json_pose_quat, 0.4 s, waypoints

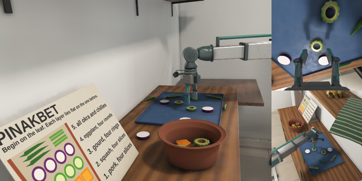R 349 -638 64, 0 0 -100, -96 27 1, 58. Base. Camera 1488 -303 447, -84 -48 -26, -48 87 -8
{"arm": {"position": [0.349, -0.638, 0.064], "rotation": [0.001, 0.602, -0.798, -0.003], "gripper": 0.058}, "base": [0.000, 0.000, 0.000]}

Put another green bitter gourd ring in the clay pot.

{"arm": {"position": [0.349, -0.639, 0.020], "rotation": [0.001, 0.603, -0.798, -0.003], "gripper": 0.068}}
